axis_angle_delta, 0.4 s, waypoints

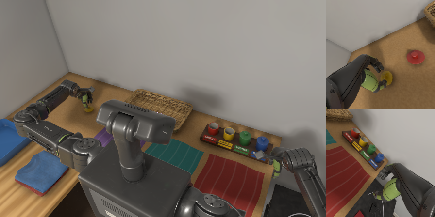R 396 -339 141, 0 0 -100, 96 29 1, 43, tips 15 18 124, 24 76 126, 6 76 125, -10 40 66, -22 39 59. L 429 652 46, 0 0 -100, -89 -45 0, 31, tips 15 -24 124, 24 -70 125, 7 -70 125, -10 -40 66, -21 -39 60. Base. Camera -290 -307 971, 63 41 -66, 51 -86 -5

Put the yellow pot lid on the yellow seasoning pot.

right position: 0.0 0.0 0.0; rotation: 0.80 0.60 -0.04 0.1; gripper: 4.3; thumb: 0.0 -0.1 0.0; index: 0.0 0.0 0.0; middle: 0.0 -0.1 0.0; ring: 0.0 0.0 0.0; little: 0.0 0.0 0.0
left position: 0.2 -0.1 -1.7; gripper: 3.1; thumb: 0.0 -0.1 0.0; index: 0.0 0.0 0.0; middle: 0.0 0.0 0.0; ring: 0.0 0.0 0.0; little: 0.1 0.0 0.0
base: 0.0 0.0 0.0
